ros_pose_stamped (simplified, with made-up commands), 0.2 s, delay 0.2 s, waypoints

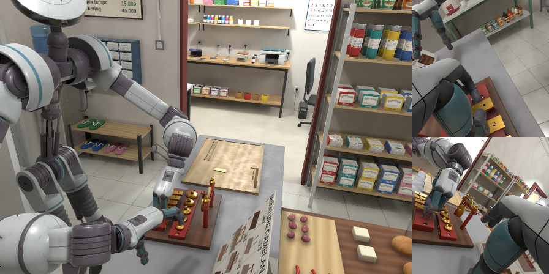R 620 -355 994, 22 43 -87, 37 79 49, 119, tips 21 -14 152, 30 130 154, 6 130 154. L 528 -148 916, -9 -2 -100, -11 99 -1, 7, tips 24 -37 134, 27 -73 136, 9 -56 78. Base. Camera 909 -969 1620, -24 88 -41, 96 28 4
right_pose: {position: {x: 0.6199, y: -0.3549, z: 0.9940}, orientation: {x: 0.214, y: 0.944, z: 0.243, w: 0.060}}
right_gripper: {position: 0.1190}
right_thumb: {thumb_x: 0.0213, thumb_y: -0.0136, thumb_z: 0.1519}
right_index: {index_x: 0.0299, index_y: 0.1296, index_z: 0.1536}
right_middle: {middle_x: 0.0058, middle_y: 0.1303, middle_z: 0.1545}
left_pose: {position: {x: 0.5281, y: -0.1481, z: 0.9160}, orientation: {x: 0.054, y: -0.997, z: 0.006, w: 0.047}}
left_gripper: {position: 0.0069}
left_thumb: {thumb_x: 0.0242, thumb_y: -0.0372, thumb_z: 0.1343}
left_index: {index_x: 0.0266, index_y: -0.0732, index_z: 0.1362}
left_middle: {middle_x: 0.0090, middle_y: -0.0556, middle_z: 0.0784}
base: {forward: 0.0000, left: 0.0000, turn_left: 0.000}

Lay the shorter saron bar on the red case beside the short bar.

right_pose: {position: {x: 0.6200, y: -0.3550, z: 0.9940}, orientation: {x: 0.214, y: 0.944, z: 0.243, w: 0.060}}
right_thumb: {thumb_x: 0.0212, thumb_y: -0.0135, thumb_z: 0.1519}
right_index: {index_x: 0.0300, index_y: 0.1295, index_z: 0.1536}
right_middle: {middle_x: 0.0057, middle_y: 0.1302, middle_z: 0.1545}
left_pose: {position: {x: 0.5270, y: -0.1482, z: 0.9151}, orientation: {x: 0.050, y: -0.997, z: -0.004, w: 0.054}}
left_gripper: {position: 0.0000}
left_thumb: {thumb_x: 0.0253, thumb_y: -0.0459, thumb_z: 0.1305}
left_index: {index_x: 0.0281, index_y: -0.0647, index_z: 0.1320}
left_middle: {middle_x: 0.0090, middle_y: -0.0556, middle_z: 0.0783}
base: {forward: 0.0001, left: -0.0002, turn_left: 0.000}
